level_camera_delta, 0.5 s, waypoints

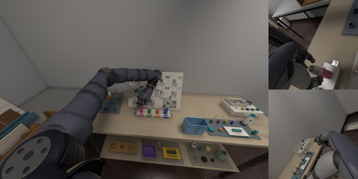R 550 277 -127, -14 21 97, 99 -3 15, 96, tips 15 -12 123, 21 106 124, 4 106 125, -13 107 122, -28 104 102. L 53 458 457, -1 100 0, 71 1 71, 22, tips 18 -21 124, 15 -73 126, 7 -43 68, -10 -41 60, -21 -40 55. Base. Head 36 36. Camera 567, 0 59 81, 100 0 0

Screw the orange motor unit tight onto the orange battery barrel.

R500500500 L500467500500500500501t498500501i500501500m500499507r500500504l500500503 B500500500 E500500
